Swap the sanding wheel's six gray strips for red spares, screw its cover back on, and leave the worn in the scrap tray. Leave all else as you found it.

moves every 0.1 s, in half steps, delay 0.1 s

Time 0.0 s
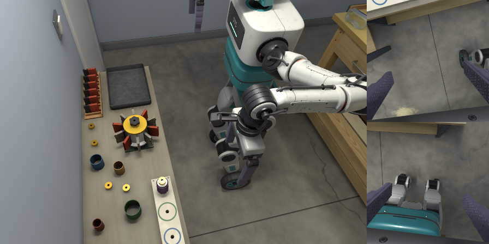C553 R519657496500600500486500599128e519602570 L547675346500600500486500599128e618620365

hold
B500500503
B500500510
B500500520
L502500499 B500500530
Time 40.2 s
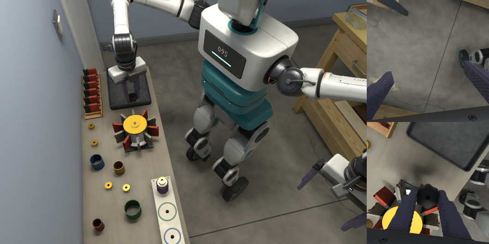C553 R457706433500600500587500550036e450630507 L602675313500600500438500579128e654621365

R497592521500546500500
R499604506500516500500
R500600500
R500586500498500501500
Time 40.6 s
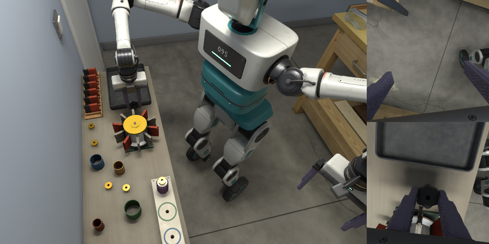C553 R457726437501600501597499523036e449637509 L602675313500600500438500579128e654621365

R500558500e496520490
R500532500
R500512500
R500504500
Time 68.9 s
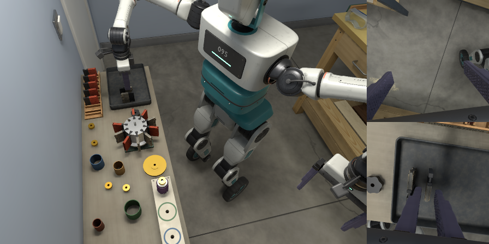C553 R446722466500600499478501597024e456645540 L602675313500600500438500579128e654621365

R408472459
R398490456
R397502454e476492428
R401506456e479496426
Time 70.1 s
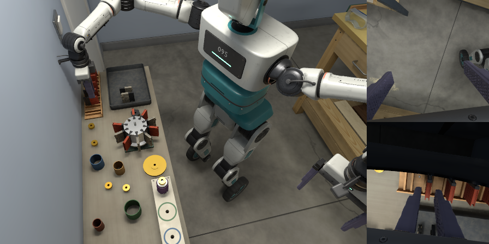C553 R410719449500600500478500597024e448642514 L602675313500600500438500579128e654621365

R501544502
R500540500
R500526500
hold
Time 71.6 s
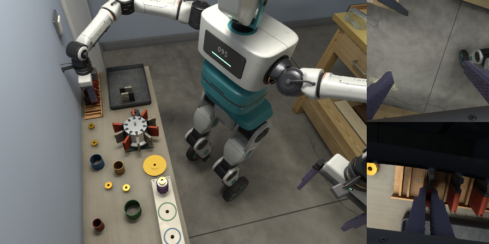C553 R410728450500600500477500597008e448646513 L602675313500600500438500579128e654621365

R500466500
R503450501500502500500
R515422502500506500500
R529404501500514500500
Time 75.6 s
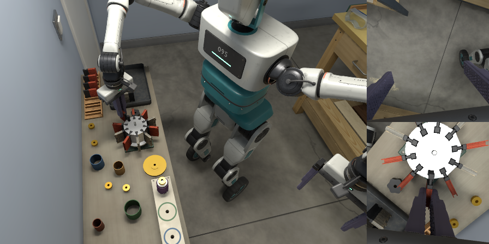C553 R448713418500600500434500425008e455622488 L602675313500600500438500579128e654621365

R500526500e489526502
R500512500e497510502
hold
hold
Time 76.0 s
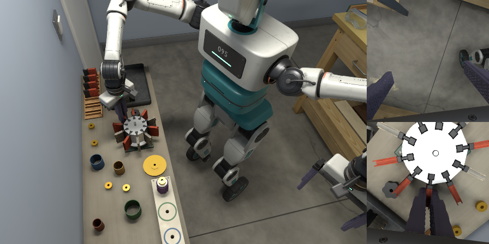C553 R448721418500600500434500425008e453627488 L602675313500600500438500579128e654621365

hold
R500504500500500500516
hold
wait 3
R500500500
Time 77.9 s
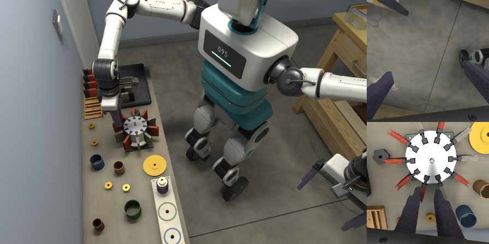C553 R447709404500600500512500401024e455629477 L602675313500600500438501579128e654621365

R496530467498442501500
R498540485498472501500
R500542496
R498538501
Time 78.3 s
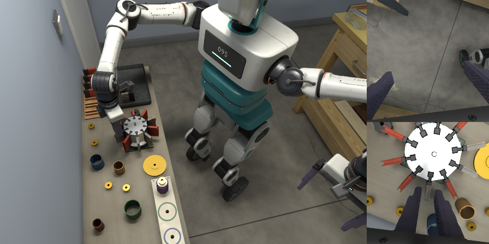C553 R446715397500600500552500414024e457635470 L602675313500600500438500579128e654621365

R498526501500500500476
R500512500
hold
hold
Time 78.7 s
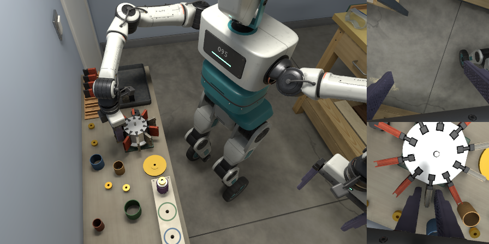C553 R446721397500600500552500415018e456638470 L602675313500600500438500579128e654621365

hold
hold
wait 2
R500486500e503486498
R500468500
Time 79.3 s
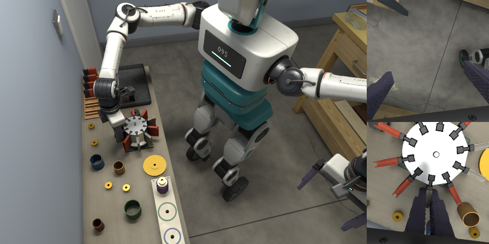C553 R446721397500600500552500415008e456638470 L602675313500600500438500579128e654621365

R500448500
R500436500
R500428500
R500428507500494500500
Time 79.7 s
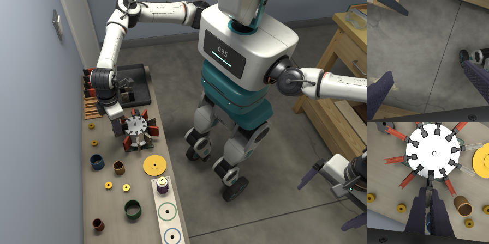C553 R446709397500600500552500415008e457633470 L602675313500600500438500579128e654621365

R499446539500460500500
R499466574502422499500
R499484595502404499500
R499494600502400499500
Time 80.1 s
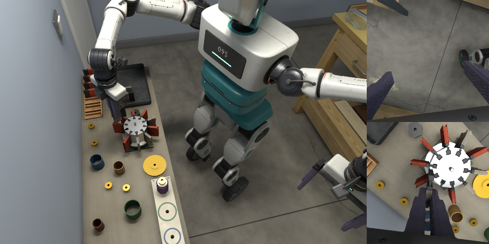C553 R446698408500600500581500441008e455627480 L602675313500600500438500579128e654621365

R499500600502398499500e483506601
R500500597502396499500e490508596
R498502598502396499500e496516598
R499502600502396499500e502522596
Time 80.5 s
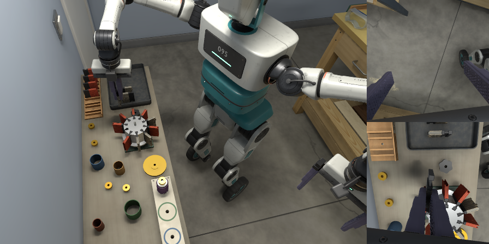C553 R446698429499600499599501516008e451628502 L602675313500600500438500579128e654620365

R499500600502396499500e508524594
R500498597502396499500e515522590
R498500598502396499500
R498504598503398501500
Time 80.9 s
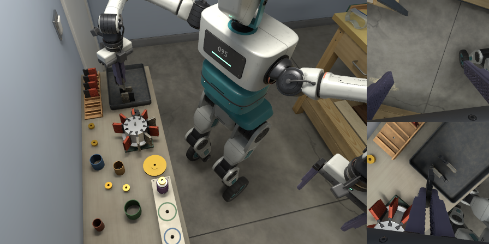C553 R445698451500600499558501581008e452634524 L602675313500600500438500579128e654621365

R500520597503398501500
R500540593502404499500
R500572567502430499500
R499598536503458501500
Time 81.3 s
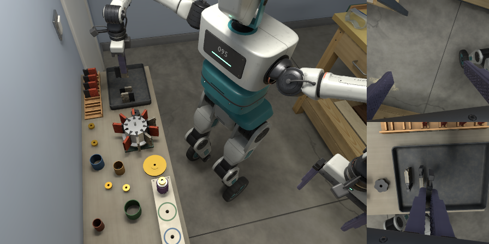C553 R444704472500600499490501600008e459643544 L602675313500600500438500579128e654621365

R500598514503482501500
R499578503e500508500
R500554500
R499536498498500501500
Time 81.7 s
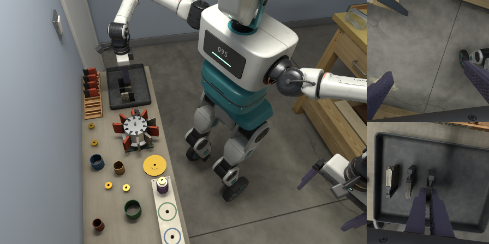C553 R445722475500600501478499597008e461648547 L602675313500600500438500579128e654621365

R500526500
R500516500
R500508500
hold
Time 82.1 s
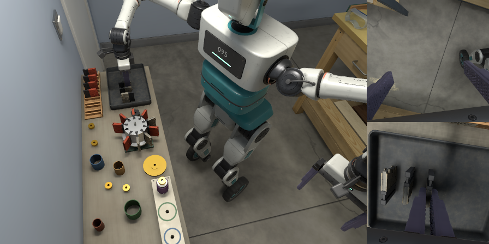C553 R444729475500600500478500597008e461649547 L602675313500600500438500579128e654621365

hold
hold
R500498500500500500516
hold
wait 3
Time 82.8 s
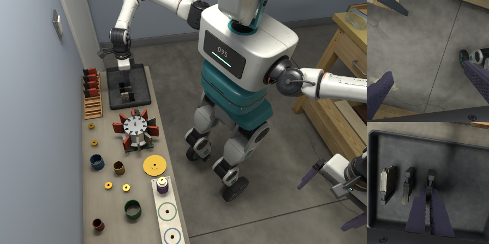C553 R444729475500600500478500597008e461649547 L602675313500600500438500579128e654621365

hold
R500496500
R500488500
R500474500
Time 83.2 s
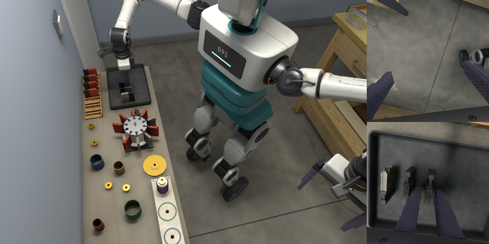C553 R444728475500600500478500597024e461649547 L602675313500600500438500579128e654621365

R500460500
R481452493
R447452479
R416464468
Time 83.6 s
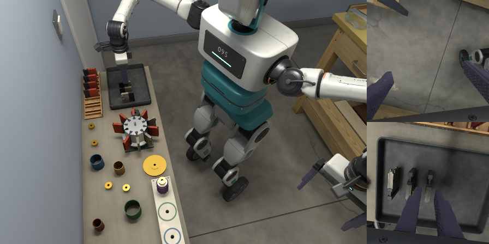C553 R441719474499600500478500597024e461648547 L602675313500600500438500579128e654621365

R401482463
R397496461
R395504462e467488426
R409512468e473492432
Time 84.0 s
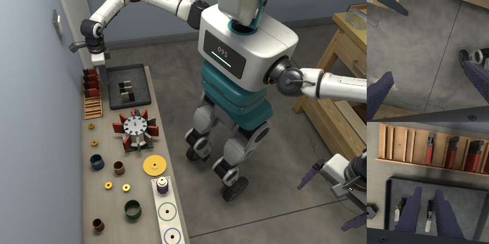C553 R423715466500600500478500597024e454644534 L602675313500600500438500579128e654621365

R435518475
R461518487
hold
R497502499
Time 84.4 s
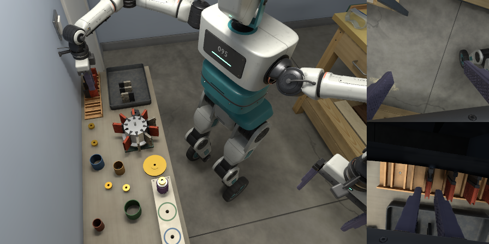C553 R408718461501600500478500597024e450644523 L602675313500600500438501579128e654620365

hold
R498500501500500500500
hold
hold
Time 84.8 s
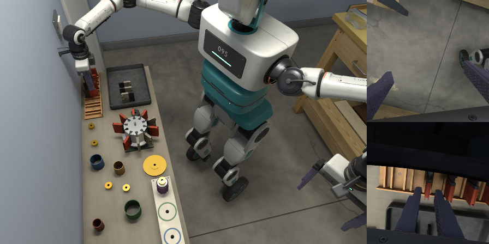C553 R407718461500600500477500597024e450644523 L602675313500600500438500579128e654620365

R500518500
R500536500
R500544500
R500540500
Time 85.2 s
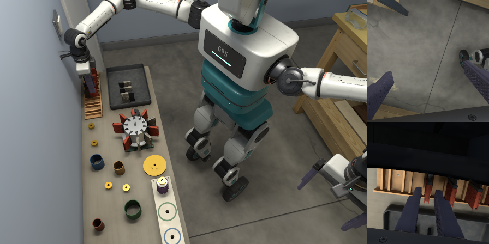C553 R407723461500600500477500597024e450646522 L602675313500600500438500579128e654620365

R500526500
hold
hold
R500498500500500500476
hold
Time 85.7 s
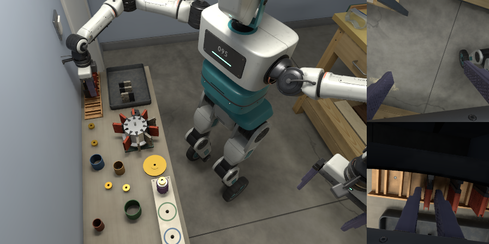C553 R407728461500600500477500597024e449648522 L602675313500600500438500579128e654620365

hold
hold
hold
hold
R500492500
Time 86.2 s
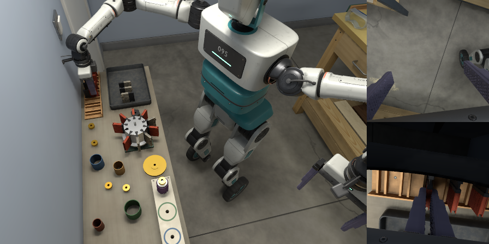C553 R407728461500600500477500597008e449648522 L602675313500600500438500579128e654620365

R500482500
R500466500
R503450501
R516424499500502500500
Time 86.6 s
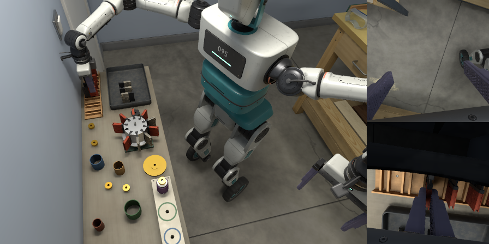C553 R407722461500600500477500597008e449646522 L602675313500600500438500579128e654620365

R530402495500510500500e509458511
R542404476502538499500e506456494
R550422452502566499500
R549454431502586499500
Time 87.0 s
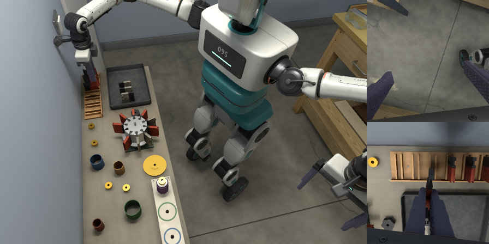C553 R415703457500600500498500600008e451639524 L602675313500600500438500579128e654621365

R542482421499598498500
R538496419497602499500
R538500419498602501500e496480438
R538500419500602500500e500478433
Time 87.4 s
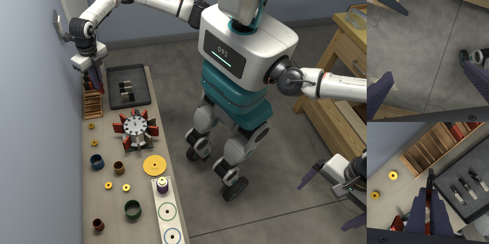C553 R424699440500600500565500576008e450634513 L602675313500600500438501579128e654621365

R539500416500602500500e504482431
R540502418498602501500e506486435
R538500419498602501500e509486433
R538500419498602501500e513486428
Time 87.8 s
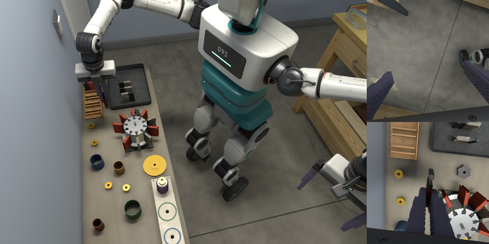C553 R432699424500600501598500519008e451630497 L602675313500600500438501579128e654621365

R538502419500602500500e518488424
R538504419498602501500
R538508422498598501500
R530520439500578500500
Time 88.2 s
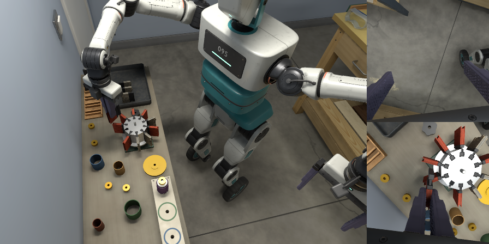C553 R441699407500600500583500445008e455628480 L602675313500600500438501579128e654620365

R520530457500554500500
R509528477498528501500
R501520494498510501500
R500514500
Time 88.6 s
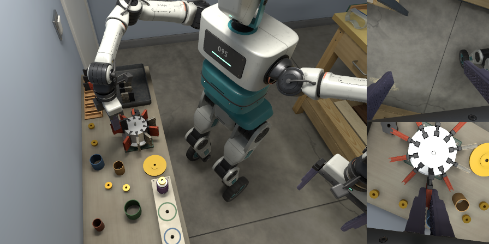C553 R446704396500600501552500415008e458630470 L602675313500600500438500579128e654620365

R500514500
R500510500
hold
hold
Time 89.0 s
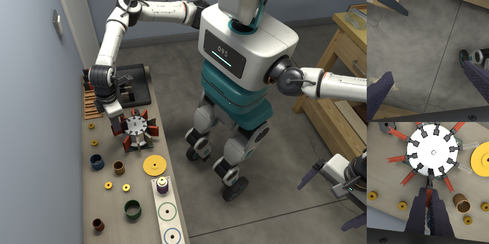C553 R446707396500600500552500414008e458631470 L602675313500600500438500579128e654620365

R500518500
R500540500
R500554500
R500556500
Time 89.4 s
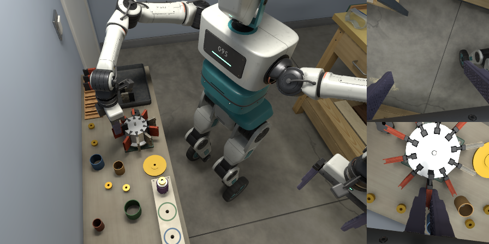C553 R446713396500600500552500414008e457633470 L602675313500600500438500579128e654620365

R500544500
R500526500
R500510500
hold
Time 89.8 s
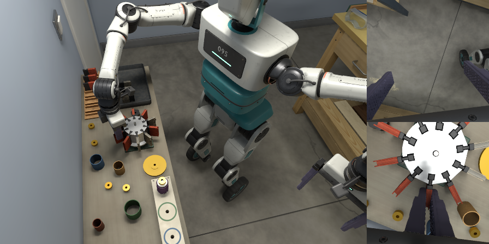C553 R446721396500600500552500414008e456637469 L602675313500600500438500579128e654620365

hold
R500504500500500500516
hold
hold
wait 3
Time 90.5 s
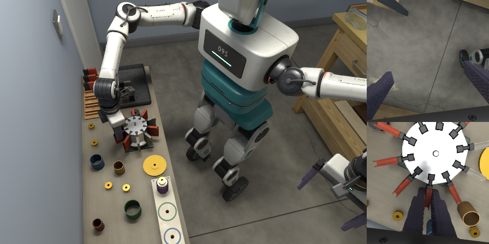C553 R446721397500600500552500414022e456637469 L602675313500600500438500579128e654620365

R500496500
R500488500
R500476500
R500460500
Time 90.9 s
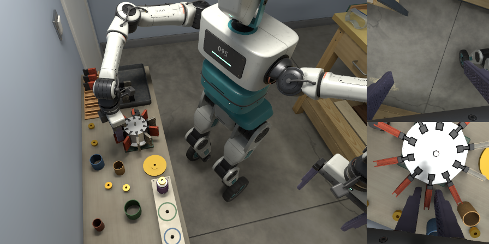C553 R446720396500600500552500414024e456637469 L602675313500600500438500579128e654620365

R502448499500494500500
R519456493500464500500
R535470485500434500500e510484489
R545486481500418500500
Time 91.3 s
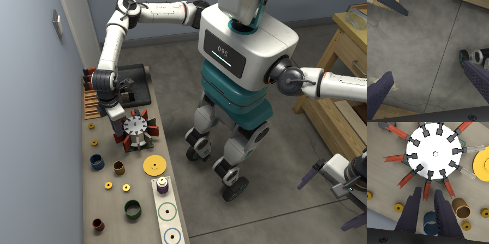C553 R447712396500600500556500417024e457633470 L602675313500600500438500579128e654620365

R549494481502414499500
R547500480502414499500
R547504480500414500500
R543514482500420500500
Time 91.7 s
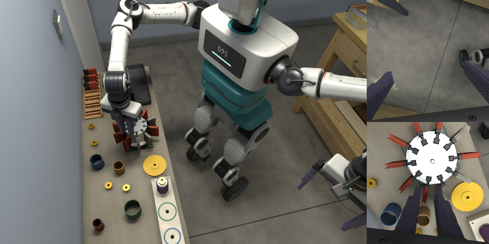C553 R458709392500600500596500473024e459633466 L602675313500600500438500579128e654620365

R539524483499430498500
R522536491499458498500
R508542497500486500500
R500540500
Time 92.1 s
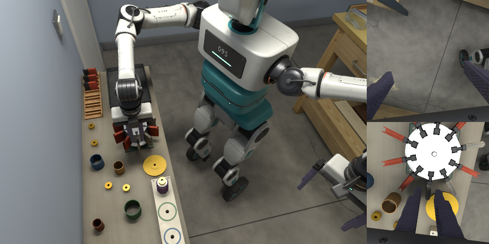C553 R466713389500600500598500521024e460636463 L602675313500600500438500579128e654620365

R500534500500500500476
R500518500
R500506500
hold
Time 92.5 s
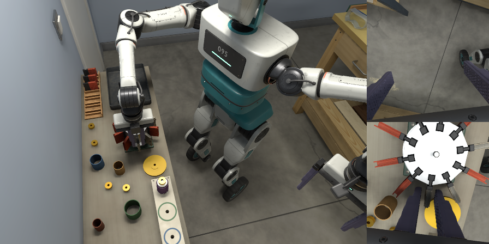C553 R466721388500600500597500523024e460640462 L602675313500600500438500579128e654620365

hold
hold
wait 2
R500486500
R500470500
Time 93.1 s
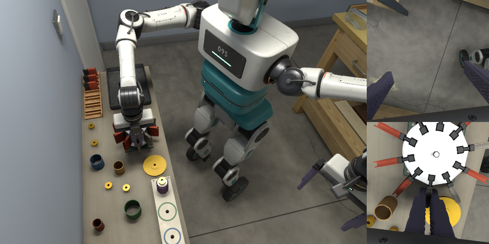C553 R466721388500600500597500523008e460640462 L602675313500600500438500579128e654620365

R500450500
R500434500
R500426500e509460504
R497428507500498500500e508458509
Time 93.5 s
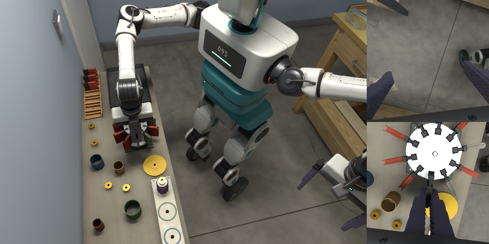C553 R466711388500600500597500523008e460635463 L602675313500600500438500579128e654620365

R491436539500482500500
R483450575502464499500
R476472600502454499500
R474490611502448499500
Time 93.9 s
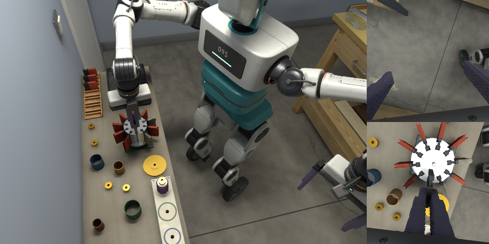C553 R464697397499600500593501536008e458627472 L602675313500600500438500579128e654621365

R475498613502446499500
R475502613502446499500
R473502614502448499500
R474502616502448499500e497516611
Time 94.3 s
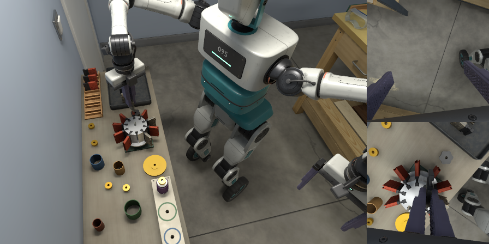C553 R459695418500600499575501566008e451629496 L602675313500600500438500579128e654621365

R474502616502446499500e506518610
R475500613503446501500e513524606
R473502614503446501500e521528605
R473502614502446499500
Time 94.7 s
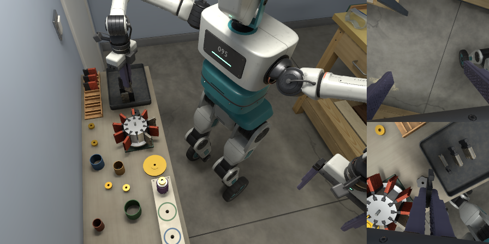C553 R452695446500600499538501592008e452633521 L602675313500600500438500579128e654621365

R473502614502446499500
R474506611503448501500
R477530602503452501500
R479558587503458501500
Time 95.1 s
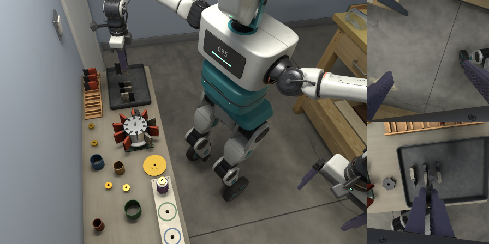C553 R446696470500600499499501600008e459641544 L602675313500600500438500579128e654621365

R486586556503474501500
R493602526503488501500
R498596508
R500578500
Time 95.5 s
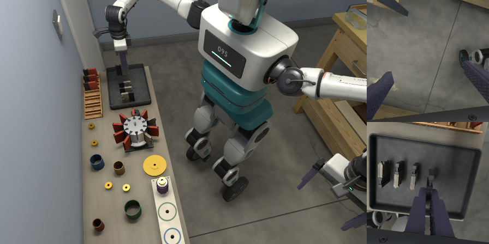C553 R443713484500600501477500597008e466649554 L602675313500600500438500579128e654621365

R501554497498500501500
R500536500
R500524500
R500516500
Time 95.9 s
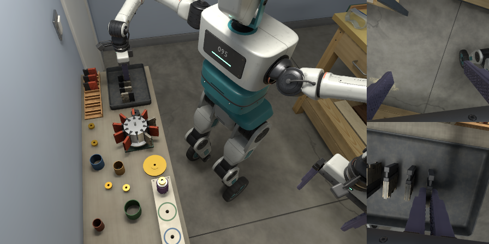C553 R443727484500600500477499597008e466652554 L602675313500600500438500579128e654621365

R500508500
hold
hold
R500500500500500500516
hold
